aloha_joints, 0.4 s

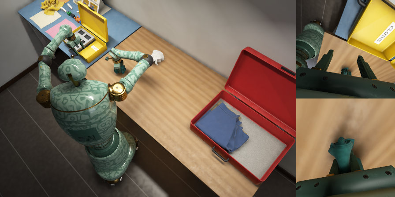R joints 105 45 -100 109 -122 96 -50, 505 -196 22, -1 0 -100, 100 -8 -1, 19. L joints 110 15 -79 53 145 -125 -41, 635 103 170, -15 -22 -96, 82 -57 0, 66. Torso joints 191. Base. Camera -707 -496 1533, 52 5 -86, -6 -99 -9
[1.914, 0.268, -1.384, 0.923, 2.538, -2.183, -0.709, 0.60, 1.838, 0.778, -1.749, 1.896, -2.131, 1.681, -0.878, 0.17, 0.191, 0.000, 0.000, 0.000]

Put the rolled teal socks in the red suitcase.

[1.914, 0.268, -1.384, 0.922, 2.538, -2.183, -0.709, 0.60, 1.900, 0.783, -1.731, 1.904, -2.096, 1.739, -0.907, 0.09, 0.191, 0.000, 0.000, 0.000]
